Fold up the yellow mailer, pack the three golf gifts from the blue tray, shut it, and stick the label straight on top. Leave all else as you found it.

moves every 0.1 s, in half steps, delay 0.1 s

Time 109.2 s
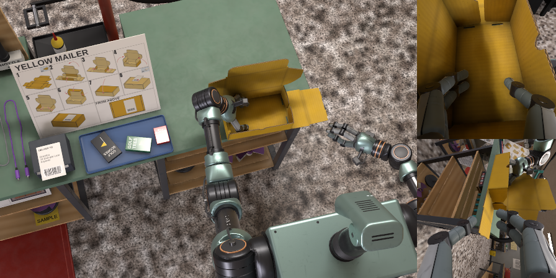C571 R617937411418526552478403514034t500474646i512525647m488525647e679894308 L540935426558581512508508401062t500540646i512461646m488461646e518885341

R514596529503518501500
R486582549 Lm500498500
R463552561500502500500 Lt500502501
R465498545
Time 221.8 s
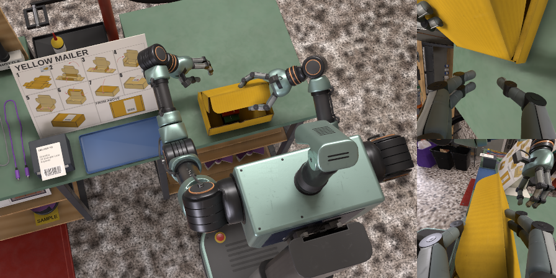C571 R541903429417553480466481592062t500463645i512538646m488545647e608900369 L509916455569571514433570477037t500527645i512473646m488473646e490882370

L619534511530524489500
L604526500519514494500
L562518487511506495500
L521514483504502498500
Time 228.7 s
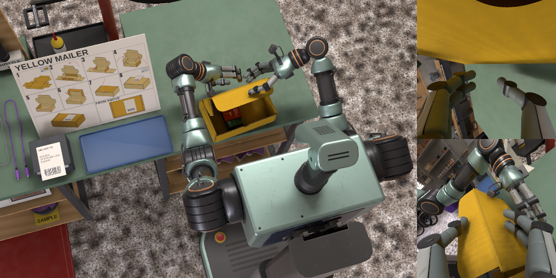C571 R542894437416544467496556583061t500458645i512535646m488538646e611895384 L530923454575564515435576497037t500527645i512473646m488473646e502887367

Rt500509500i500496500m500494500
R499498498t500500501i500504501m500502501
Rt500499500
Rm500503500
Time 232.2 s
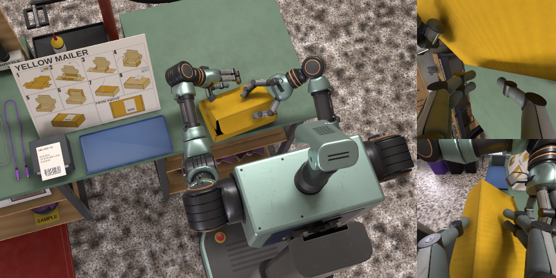C571 R543907424421553468460496592060t500461645i512537647m488538647e609900369 L528922450573564524436576490037t500527645i512473646m488473646e504892358

L502504484
L504502490
hold
Rt500501501
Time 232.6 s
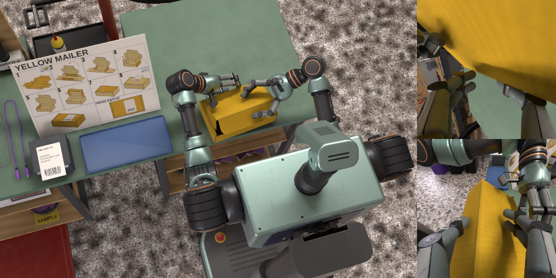C571 R543907424421553468460496592060t500461645i512537647m488538647e609900369 L528923447572564526436576488037t500527645i512473646m488473646e505894355

hold
L500498500
hold
R498502501t500502500
R498504505
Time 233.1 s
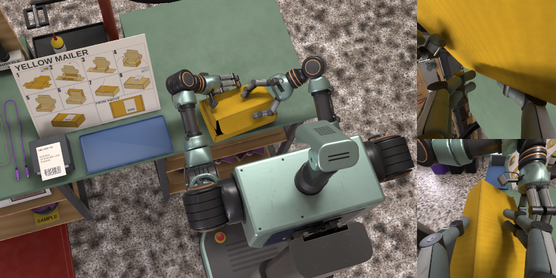C571 R544907424421553468460496592060t500461646i512537647m488538647e610900369 L528923447572564526436576488037t500527645i512473646m488473646e505894355

R496506510
R496506512
R494508511t500502499
R494508511
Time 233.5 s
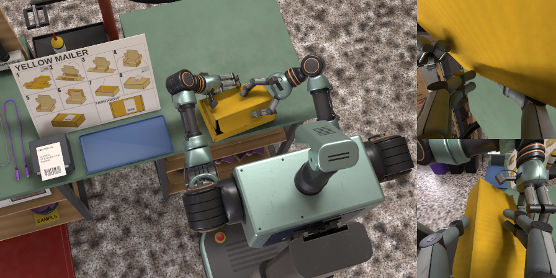C571 R543909426421553468460497592060t500460646i512537647m488538647e609899371 L528923447572564526436576488037t500527646i512473646m488473646e505894355

R494510511504500500500t500504499
R496510510
R497508508t500506500
Rt500507500
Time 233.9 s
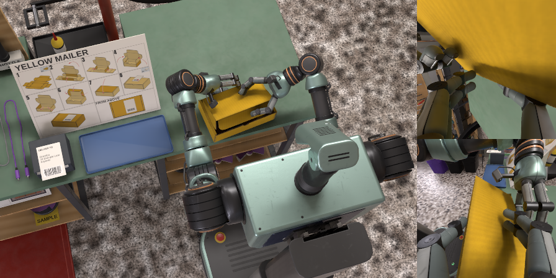C571 R542911428421553468460495591063t500458645i512537647m488538647e608899373 L528923447572565526436576488037t500528646i512473646m488473646e505894355

Rt500508500
hold
Rt500509499
Rt500509499
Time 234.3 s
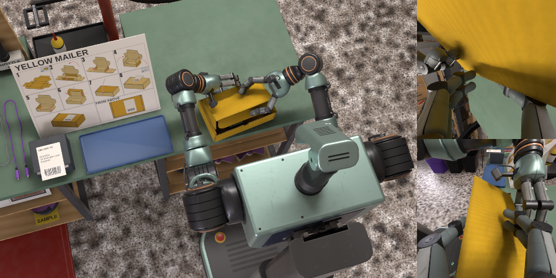C571 R542911429421553468460496591062t500459646i512537647m488538647e608899373 L528923447572565526436576488037t500528646i512473646m488473646e505894355

Rt500509499
R497506499503496501500t500509499
R498512496506492504500t500509499
R498516494513490505500
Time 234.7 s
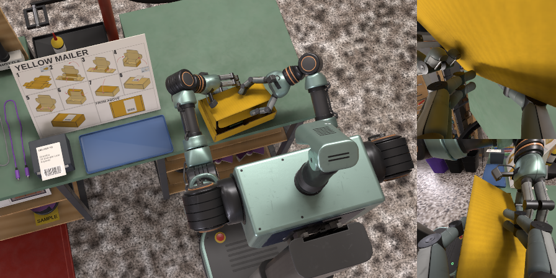C571 R542912428422553467458495590060t500460645i512537647m488538647e608898373 L528923447572565526436576488037t500528646i512473646m488473646e505894355

R499518492518488508500t500509500
R499516492518490506500m500499500
R499514492513492505500
R499512492510494504500
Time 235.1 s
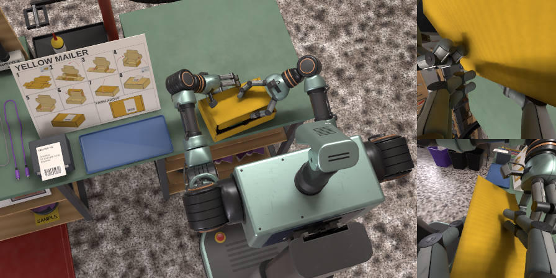C571 R542915427422553466452483586060t500461646i512537647m488540646e608899371 L528923447572565526436576488038t500528646i512473646m488473646e505894355

R500512489510494504500t500508499m500497500
R501514487m500496501 Lt500499499
R503514486m500494501
R505514485492504497500m500492500
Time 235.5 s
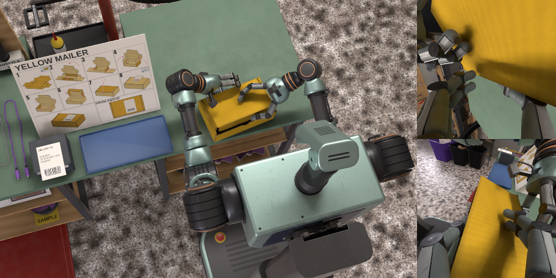C571 R542917425422553467450477583060t500463646i512537647m488543647e609900368 L528923448572565526436576488037t500528645i512473646m488473646e505894355

R506516484484508494500t500506499m500490500 Lt500498500
R507518486486506493500m500487500
R506518489491502495500i500498500m500496500
R505518491t500506499i500495499
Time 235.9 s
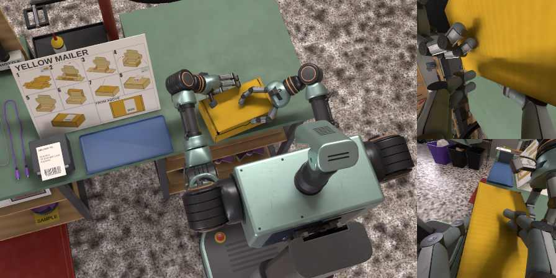C571 R543920423421553467452482586059t500464645i512537647m488544647e611900366 L528923447572564526436576488036t500527645i512473646m488473646e505894355

R503516492t500501500i500497500m500498500
R503514492t500497501i500499500
R502512495i500502500m500497500
Rt500496501
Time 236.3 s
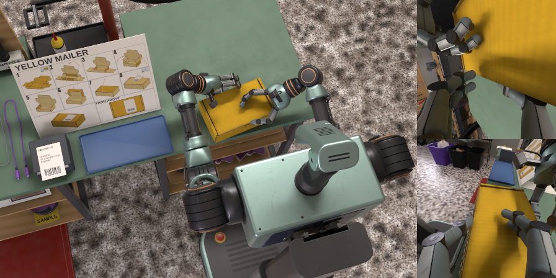C571 R544921422421552467452483586056t500467645i512534647m488546647e611900365 L528923447572564526436576488036t500527645i512473646m488473646e505894355

Rt500501500i500499500 Lt500500501
Rm500497500
hold
L500498500
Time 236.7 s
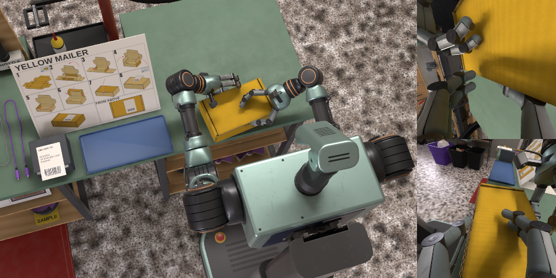C571 R544921422421552467452483586057t500465645i512534647m488546646e611901365 L528923447572564526436576488037t500527646i512473646m488473646e505894355

R503500497 L494488502
R502486495t500501500m500497500 L485472506t500500499
R502466495 L468450501
R500448496t500495500i500504500m500493500 L453434485
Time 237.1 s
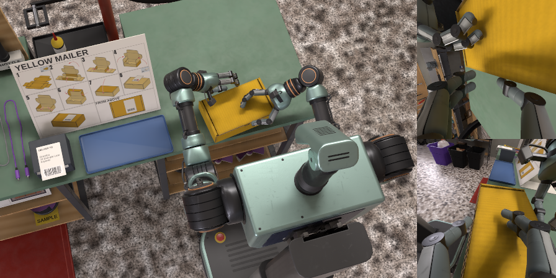C571 R544918422422553466452484587055t500466645i512534647m488544646e611901365 L525918448572564526436576488037t500527645i512473646m488473646e502893357

R498440501 L437426463
R494438507 L430428447
R494458507 L453454459
R499482503500500500500 L482482482
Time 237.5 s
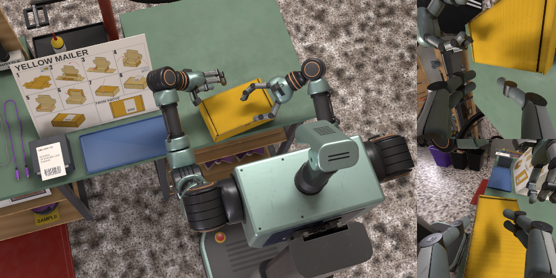C571 R543907423422553467452485587059t500462645i512537647m488538647e609900369 L512904440572565526436576488037t500527645i512473646m488473646e491894353

hold
L504500500500500500500
hold
hold
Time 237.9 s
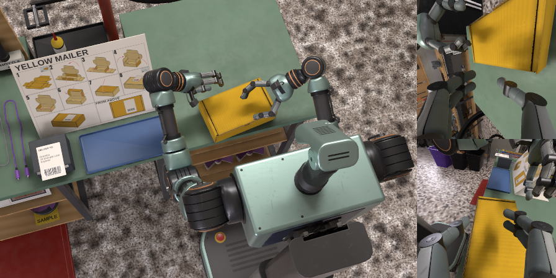C571 R544907423422553467452485587059t500461645i512537647m488538647e609900369 L512904440572565526436576488037t500527645i512473646m488473646e490894353

L498498496
L498498494
L500498494
hold
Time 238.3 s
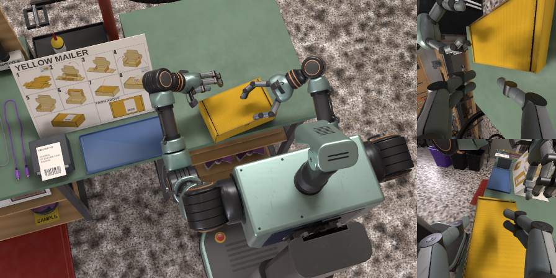C571 R544907423422553467452485587059t500461645i512537647m488538647e609900369 L512904439572564526436576488037t500527645i512473646m488473646e490894352

L501498497
R499498498
L493498494502496499500
L465504478508478492500
L438506456514460486500
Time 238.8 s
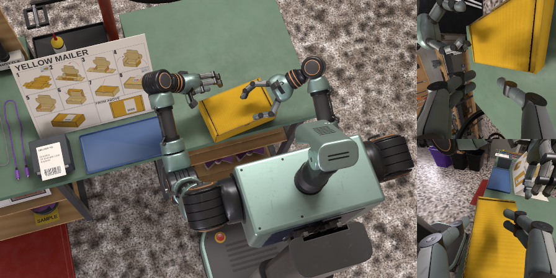C571 R544907423422553466452485587059t500461645i512537647m488538647e609900369 L509905438571563532438577485037t500527645i512473646m488473646e487895347

L437498431515456479500
L450488417513458473500
L476484410510464468500
L494488407508468462500
